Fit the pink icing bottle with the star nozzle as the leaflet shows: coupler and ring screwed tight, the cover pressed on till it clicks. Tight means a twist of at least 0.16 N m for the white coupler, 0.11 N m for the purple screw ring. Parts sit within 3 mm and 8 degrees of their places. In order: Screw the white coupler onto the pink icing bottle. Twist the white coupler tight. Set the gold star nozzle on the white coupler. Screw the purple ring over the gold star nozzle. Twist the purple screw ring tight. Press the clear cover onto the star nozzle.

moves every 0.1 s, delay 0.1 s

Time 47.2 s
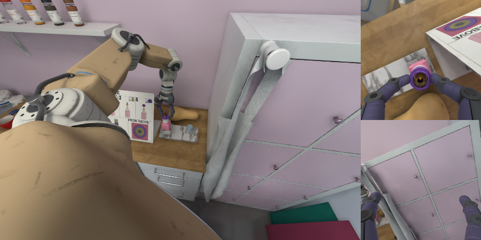C547 R615554218517507598590540481126t500426646i500574647e565578119 L478629380488597481415499553029t500523645i500477645e457534356 E549547

L499502499
hold
hold
hold
L499500499500510500500
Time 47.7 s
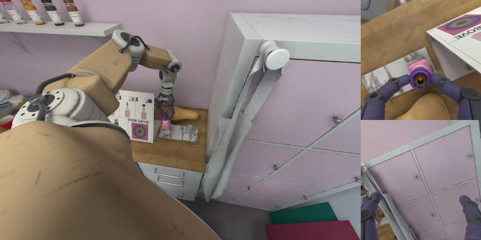C547 R615554218517507598590540481126t500426646i500574647e565578119 L478630380488598481415500553029t500523645i500477645e457535356 E549547

L500500499500521500500
L500501498500536500500
L500500498501547500500
L500500497501553500500e501496499
L500500497500554501500
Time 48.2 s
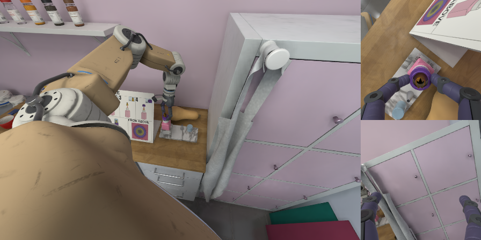C547 R615554218517507598590540481126t500426646i500574647e565578119 L478630380480598491458500591029t500523645i500477645e458533356 E549547

L500500497500555501500e492497500
L499500497500556500500
L499500497500555500500e479502500
L498500497500555500500
L498500498500556500500e469507498
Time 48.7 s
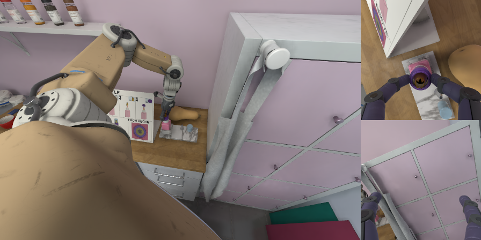C547 R615554218517507598590540482126t500426646i500574647e565578119 L478630380481597512553500585029t500523645i500477645e452531356 E549547

L498500498500555500500
L498500498500554500500e464508494
L498499498500551500500t500483494i500525490e465512493
L498499499500533500500t500494499i500509498
Lt500501500i500499500
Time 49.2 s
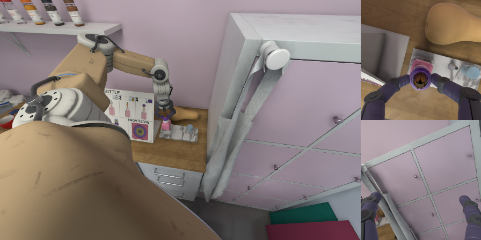C547 R616554218517507598590540482126t500426646i500574647e566578119 L478630379498597522600500506030t500523645i500476646e435535354 E549547

L500499499500502499500t500503500i500497500
Lt500503499i500497500
Li500498500
hold
Lt500501500
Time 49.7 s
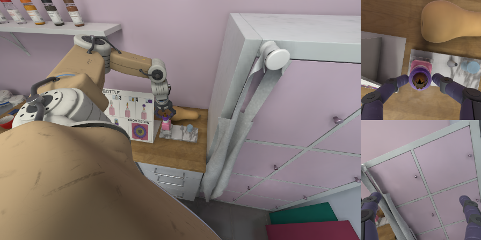C547 R616554218517507598590540481126t500426646i500574647e565578119 L478630379500597522600500502038t500527645i500473646e433536353 E549547

L499499499500496500500t500502501i500499500
L500498500500476500500t500503501i500498500
L501498500500454500500i500498501
L502498500500443500500
L502498501500442501500
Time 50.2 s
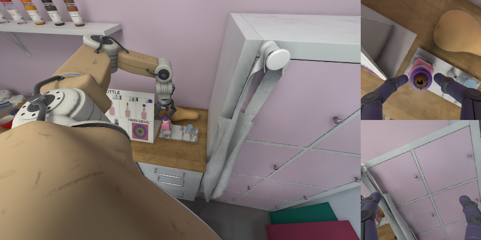C547 R616555218517507598590540481126t500426646i500574647e566578119 L478630380491598520589499545043t500530646i500470646e439536354 E549547

L500499501500440501500e533498504
L500499500500441500500e530495502
L499498501500441500500e525496501
L499498501500442500500
L499499502500442500500e516502500
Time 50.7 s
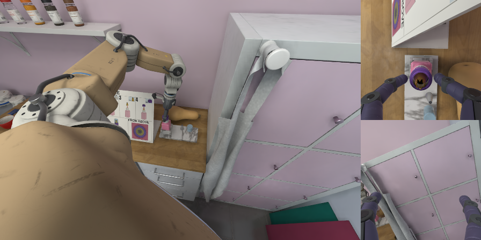C547 R615554218517507598590540481126t500426646i500574647e565577119 L478630380478598500500500600043t500530646i500470647e453535356 E549547

L498499501500443500500
L498498501500447500500
L497499500500455500500i500501500e499505500
L497499500500470500500t500497500i500507499
L499498499500485500500t500496501i500505500
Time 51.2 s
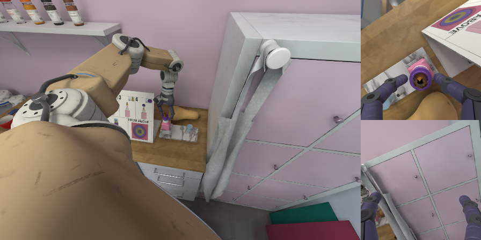C547 R615554218517507598590540481126t500426646i500574647e565577119 L478630380487598482420500560042t500530646i500471647e457537356 E549547

L499499499500494500500t500490500i500505500
Lt500495500i500505500
Lt500499500i500501500
Lt500492497i500515495
Lt500482493i500527489
L499499499500504500500t500476490i500535484
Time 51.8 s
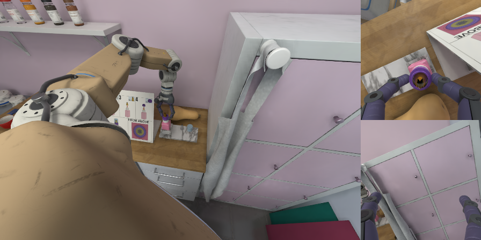C547 R615554218517507598590540481126t500426646i500574647e565577119 L478630380488597481415500553032t500524646i500475647e456538356 E549547

L500499498500524500500
L501499498501545500500
L501499498501556500500e504487500
L501499497500557500500
L500499497500559500500
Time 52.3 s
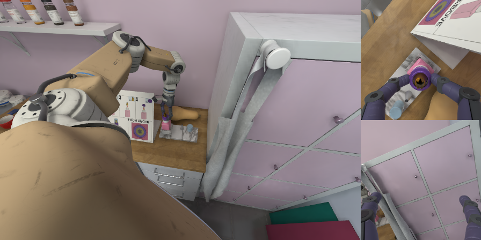C547 R615554218517507598590540481126t500426646i500574647e565577119 L478630380480598490455500589029t500523645i500477646e457535356 E549547

L499499497500559500500
L499499497500558500500
L499499497500557500500e476502499
L498499497500558500500e468508498
L497499497500558500500
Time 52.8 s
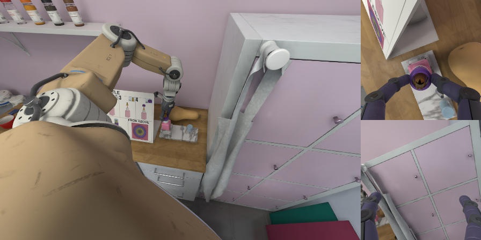C547 R615554218517507598590540481126t500426646i500574647e565578119 L478630380482598513557500582029t500523645i500477646e450531356 E549547

L498499498500558500500e465509495
L498499498500554500500t500483494i500526490
L498499499501534500500t500494498i500509497
L499499499501513500500t500501500i500499500
Lt500503500i500497500
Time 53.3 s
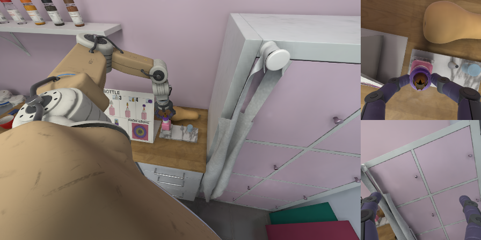C547 R616555218517507598590540481126t500426646i500574647e566578119 L478631379499597523600500504030t500523646i500476646e434536353 E549547

Lt500505500i500496500
L499499499t500506500i500496500
Li500496500
Li500498500
L499498499500496500500
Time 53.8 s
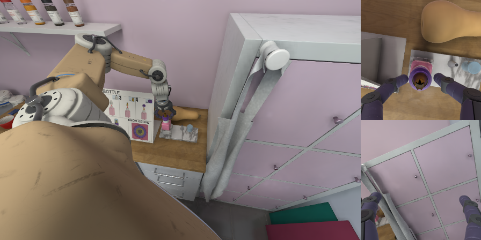C547 R616555218517507598590540481126t500426646i500574647e565578119 L478631379499597523600500502043t500530646i500471646e433536353 E549547

L500498499499476499500
L501498500499454499500
L502498501500443500500
L502498501500442501500
L501499500500440501500
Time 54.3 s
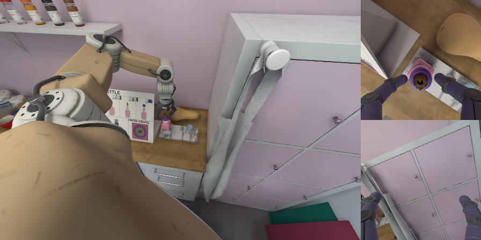C547 R616555218517507598590540481126t500426646i500574647e565578119 L478630380489598519584499554044t500531646i500470646e442536355 E549547

Re501501500 L499499500500440500500e529499502
L499499501500441500500e525495502
L499498502500441500500
L499498501500440500500e515503501
L498499501500442500500
